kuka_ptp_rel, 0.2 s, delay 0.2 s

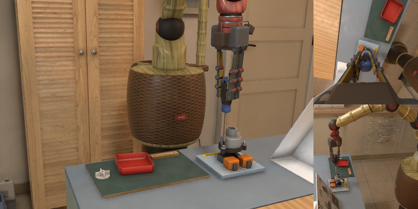R joints 8 27 23 71 2 60 59, 699 -79 240, -2 3 -100, -92 -38 0, 30. Torso joints 257. Base. Camera 1520 -568 445, -91 32 -26, 32 95 2

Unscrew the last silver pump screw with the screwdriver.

PTP_REL {A1 -0.54, A2 -0.03, A3 0.06, A4 -0.05, A5 -1.20, A6 0.02, A7 -23.97}
GRIP(21.0)
